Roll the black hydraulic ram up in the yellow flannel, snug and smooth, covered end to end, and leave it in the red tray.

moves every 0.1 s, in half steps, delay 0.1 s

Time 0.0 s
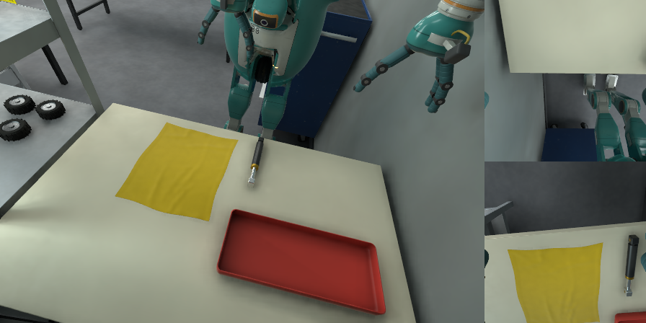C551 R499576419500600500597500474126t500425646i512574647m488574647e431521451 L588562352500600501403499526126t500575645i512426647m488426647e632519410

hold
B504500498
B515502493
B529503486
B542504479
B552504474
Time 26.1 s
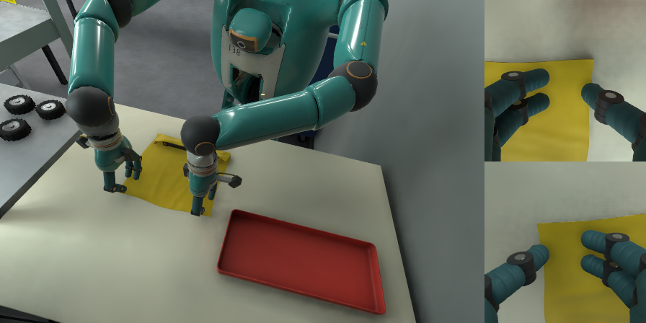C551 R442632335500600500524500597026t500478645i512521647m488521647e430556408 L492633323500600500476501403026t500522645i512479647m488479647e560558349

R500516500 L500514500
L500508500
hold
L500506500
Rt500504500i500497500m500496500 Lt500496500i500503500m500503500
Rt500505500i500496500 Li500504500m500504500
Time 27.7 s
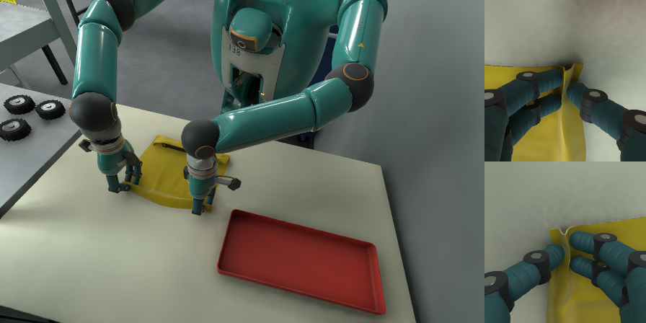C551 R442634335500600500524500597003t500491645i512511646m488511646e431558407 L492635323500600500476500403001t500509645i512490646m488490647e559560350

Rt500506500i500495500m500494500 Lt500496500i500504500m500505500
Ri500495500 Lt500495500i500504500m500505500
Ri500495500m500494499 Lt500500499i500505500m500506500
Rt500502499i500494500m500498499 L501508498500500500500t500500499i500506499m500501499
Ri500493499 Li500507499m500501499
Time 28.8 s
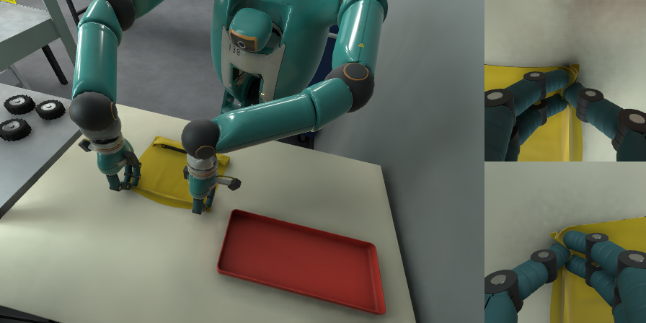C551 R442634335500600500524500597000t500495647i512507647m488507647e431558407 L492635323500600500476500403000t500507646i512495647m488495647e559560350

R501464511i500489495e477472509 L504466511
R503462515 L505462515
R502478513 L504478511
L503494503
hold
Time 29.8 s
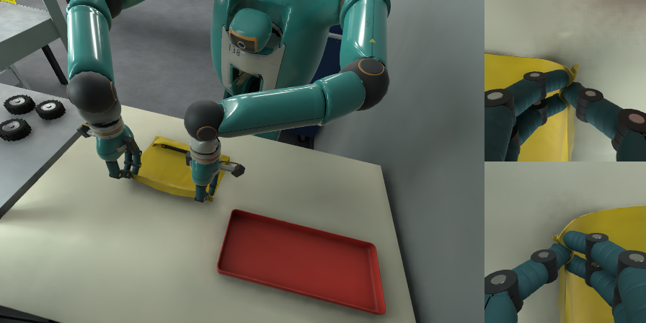C551 R443625341500600500524500597000t500496646i512507647m488507647e423551412 L494626329500600500476500403000t500507646i512495647m488495647e564555347

R523460590504500498500 L525460587503500500500
R523468590507500498500 L525468587507500498500
R523476590507500498500e464476545 L524476589508500497500
R523490593510500498500e469482542 L523490590508500497500
R523504590510500498500e473494538 L524506589510500498500e508506499
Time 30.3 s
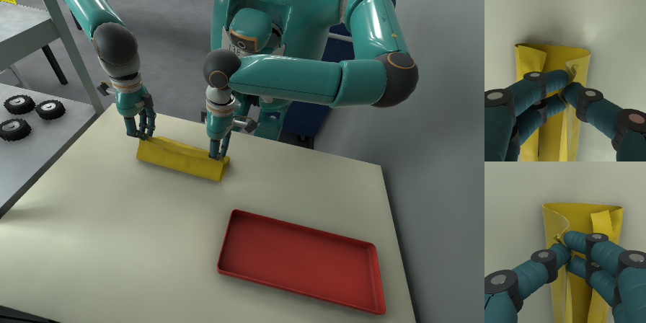C551 R449614365500600502524498597000t500496646i512507647m488507647e408544426 L499615353500600502476502403000t500507646i512495647m488495647e573551345

R523526588511500496500 L524526586511500496500
R522540585511500496500 L522540582511500496500
R521546583513500498500 L522548582511500496500
R519546582513500498500 L522546579510500498500
R519538574511500496500 L518538571510500498500
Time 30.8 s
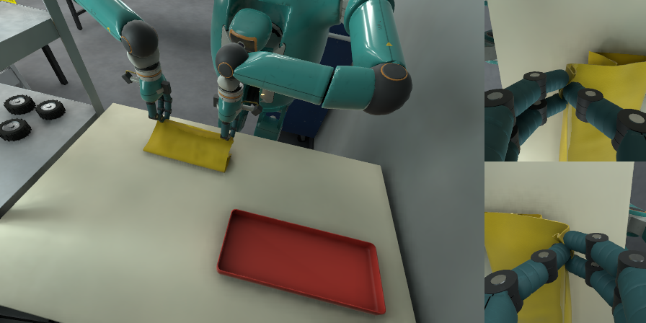C551 R455621389502599511524489597000t500496646i512507647m488507647e403546435 L505622377503599511476512404000t500507646i512495647m488495647e573557346

R516532564510502498500 L518530562510500498500
R515528560510502498500 L516526558510500498500
R514524554508500497500m500488495 L516524553510500498500
R507514535t500509494i500493496m500493496 L508514533t500491495i500505497m500507497
R501504511503500500500t500498498i500502499m500502499 Lt500501498i500497499m500497499
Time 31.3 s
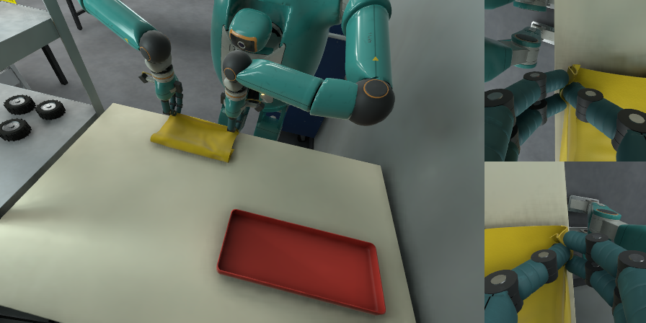C551 R459629406505598519524480595000t500496646i512507647m488507647e400552441 L510630394505598520476520405000t500507646i512495647m488495647e572566349

Rt500489499i500508499m500508499 Lt500508500i500491500m500491500
R500502500t500488500i500509500m500509500 L501502498t500510500i500490501m500490500
Rt500490500 Li500492501m500491501
Rt500496500 Lt500504500i500497500m500496500
Ri500501500m500501500 Lt500501500
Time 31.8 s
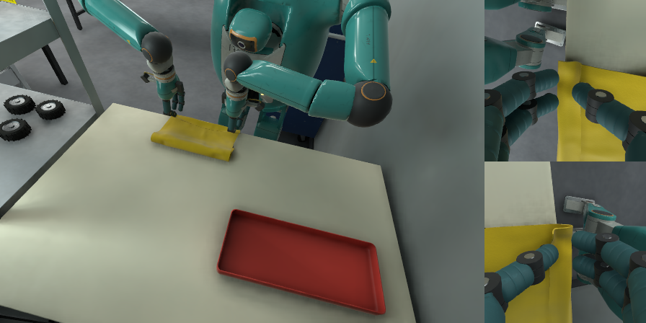C551 R459630408505598520524479595014t500484645i512515646m488515646e400552442 L510631396505598520476521405014t500516646i512485647m488485647e572567349

hold
hold
R502482504t500491500i500509500m500509500 L499482504t500508500i500491500m500492500
R504464501t500485500i500516500m500516500 L496464505t500515500i500484500m500484500
R502464470494500500500 L478464479495498503500
R501474438488500498500e508482478 L458474451492498506500
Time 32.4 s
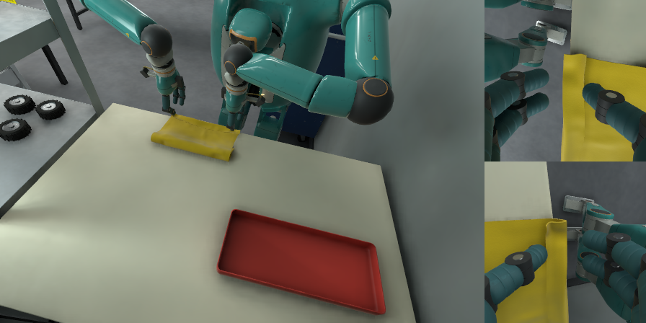C551 R460625408505598519524480595035t500473646i512525646m488525647e400550442 L509626396504598520476520405034t500526646i512475647m488475647e572565349

R501482425490500497500e512488471 L447482442492500506500
R503490429491502498500i500501500e515496470 L446488446492500506500
R505498441491500498500 L449496459493500505500
R509500452493500499500 L449500467495500506500
R511504457493500499500 L451506471496500505500
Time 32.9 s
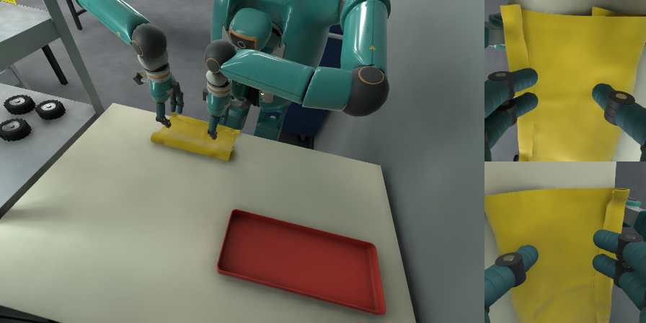C551 R461622389507599511524488596046t500468645i512531646m488531646e403548435 L495623382499599513476512404045t500532646i512469646m488469647e566560348

R512506455493500499500 L450506473496500505500
R511506457493500499500 L448506471493498505500
R511506459494500498500 L451506474493498505500
R507504477 L470504485
R501502493
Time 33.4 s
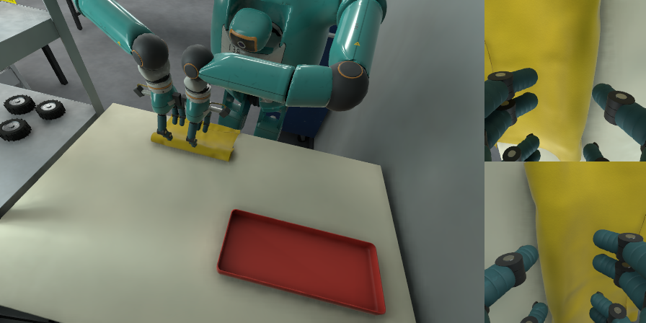C551 R464623378509599506524492597046t500468645i512531646m488531646e408550428 L482625374495600509476507403045t500532646i512469646m488469647e557559351

hold
hold
hold
hold
R500518494 L498518493
R498536490 L498536487
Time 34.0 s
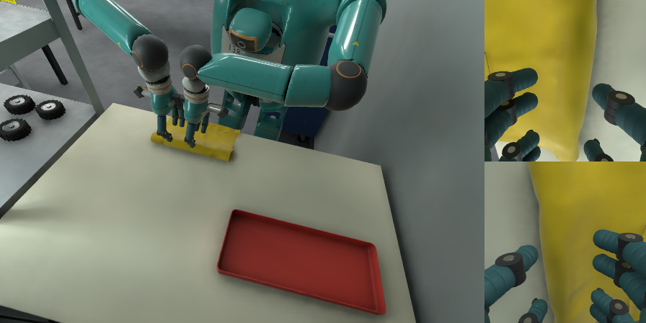C551 R464623378509599505524493597046t500468645i512531646m488531646e408550428 L481625374495600508476507403045t500532646i512469646m488469647e556559351

R498544493 L498542490
R498538496 L500538497
R500530500 L499530502
R500520500 L499520502
L500510500
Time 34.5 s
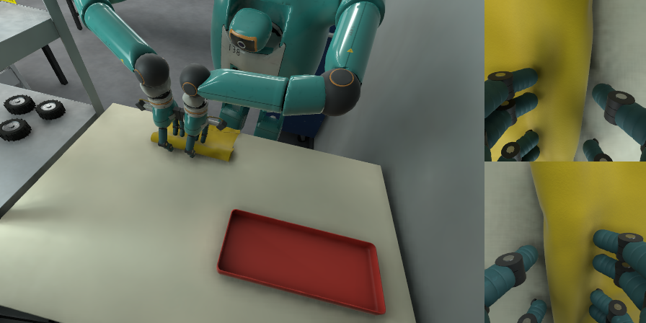C551 R464633376509599506524493597046t500468645i512531646m488531646e410556427 L481634372495600508476507403045t500532646i512469646m488469647e556564353

Lt500501500
R500506500500500500500
Rt500507500i500492500m500492500 Lt500492500i500508500m500508500
R500504503t500511501i500488500m500488500 Lt500489500i500512500m500512500
Ri500488500m500488500 Lt500489500m500512500
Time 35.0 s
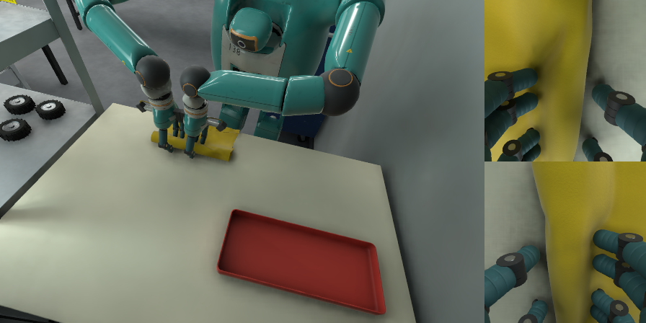C551 R464634376508600504524494597043t500470645i512530646m488530646e410557427 L481635372495600508476506403044t500531645i512470646m488470647e555565353

Rt500502500i500498500m500498500 Lt500498500i500502500m500502500
Rt500511496i500491497m500491497 Lt500490497i500508498m500508497
Rt500520492i500484495m500485495 Lt500481493i500515496m500515495
Rt500524491i500481494m500482494 Lt500477490i500518494m500518493
Rt500523491 Lt500479491m500517494
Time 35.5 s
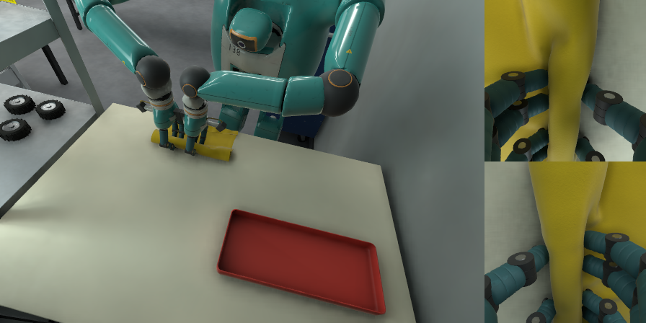C551 R464634376509600504524494597024t500479645i512520646m488520646e410557427 L481635372495600508476507403023t500520644i512480645m488480646e555565353

Rt500522491i500482494
Rt500519492i500484494m500484494
R498496499m500485495 L501498498
R498484499t500517493i500486495m500486495 L501484496
R498472496t500518493i500485495m500485495 L501472496
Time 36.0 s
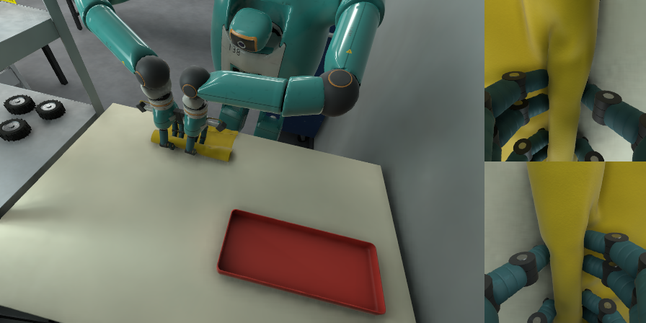C551 R464634376509599505524493597023t500480645i512520646m488520646e410557427 L481635372495600509476507403022t500520644i512480645m488481646e555565353

R498466496 L501466496
R497474497 L500474497
Rt500517493m500486495
Ri500485495
R500500500
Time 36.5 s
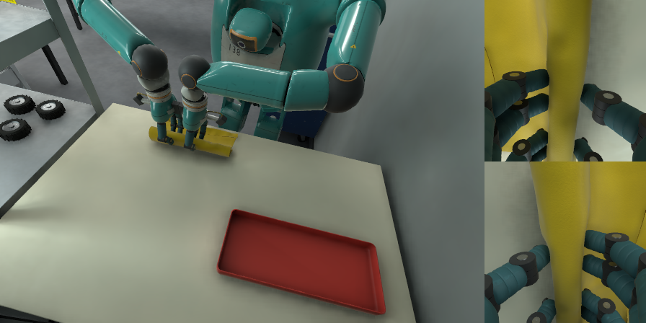C551 R464628375509600505524493597023t500480645i512521647m488520647e409553427 L481629371495600508476507403022t500520644i512480646m488481646e556561352

R500498500 L503498500
hold
Rm500485495
hold
Lm500516494
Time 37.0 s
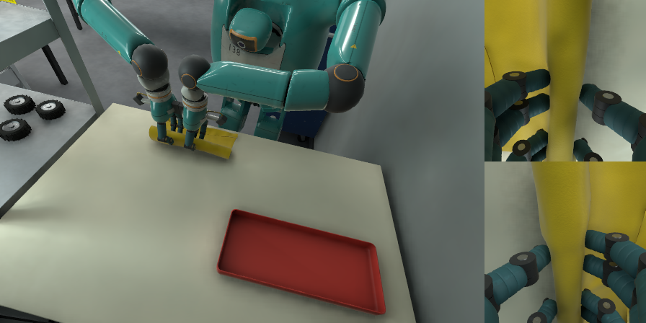C551 R464627375509600505524493597023t500480644i512521647m488520647e409553427 L481628371495600508476507403019t500518644i512482645m488482646e556561351

R500498500t500507498m500494498 L498500499t500496500i500505500m500506499
R496480486t500497503i500500501m500501501 L496480486t500501503i500501502m500501502
R492458469t500492505i500505503m500505503 L492458469t500507505i500497503m500497503
R491446461t500492504m500505503 L491448461t500509505i500494503m500495503
R491448461t500494503 L491448461i500496502m500496502
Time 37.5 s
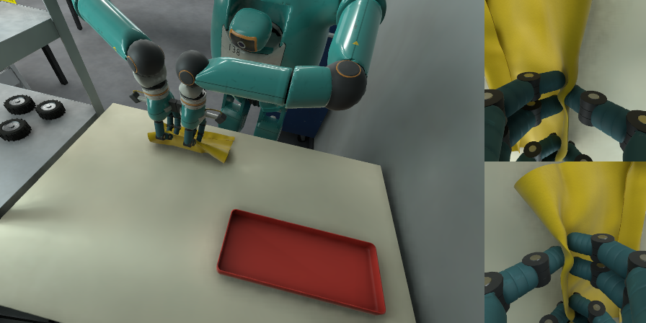C551 R463623372509600505524493597001t500491642i512509644m488509644e410551425 L480624368495600508476507403000t500507641i512491644m488492644e556558351

R490454460i500502501e513470479 L490452460t500507503i500494502m500493502
R490458457t500495501i500505501m500505501 L488458458t500506501i500495501m500494501
R490468462 L490470462
R496486480 L494486479t500502500
hold
